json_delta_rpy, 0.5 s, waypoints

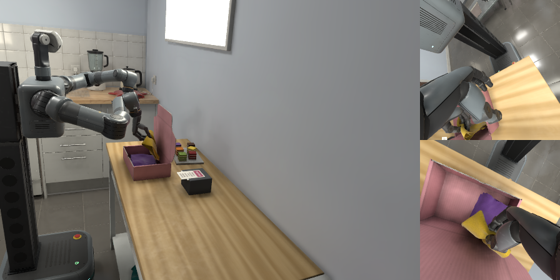R 539 -64 947, 79 -17 -58, -55 19 -81, 0, tips 16 45 120, 24 58 124, 6 58 123, -13 54 121. L 457 165 1007, 42 -11 -90, 87 33 36, 59, tips 17 -9 124, 27 -84 125, 6 -85 124, -16 -85 121. Base. Camera 225 -1598 1478, 38 87 -32, 92 -37 9

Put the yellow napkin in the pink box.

{"right": {"position": {"x": -33.2, "y": 2.0, "z": -59.1}, "rotation": {"roll": 5.0, "pitch": 14.6, "yaw": 6.6}, "thumb": {"thumb_x": 4.7, "thumb_y": 21.3, "thumb_z": -11.0}, "index": {"index_x": -1.0, "index_y": -17.0, "index_z": -7.1}, "middle": {"middle_x": 0.0, "middle_y": -6.8, "middle_z": -3.1}, "ring": {"ring_x": -0.1, "ring_y": -0.1, "ring_z": 0.0}}, "left": {"position": {"x": 0.0, "y": -0.2, "z": 0.0}, "thumb": {"thumb_x": 0.1, "thumb_y": 0.3, "thumb_z": 0.0}, "index": {"index_x": -0.4, "index_y": -0.3, "index_z": 0.0}, "middle": {"middle_x": 0.0, "middle_y": -0.9, "middle_z": 0.0}, "ring": {"ring_x": 0.3, "ring_y": -0.2, "ring_z": 0.0}}}
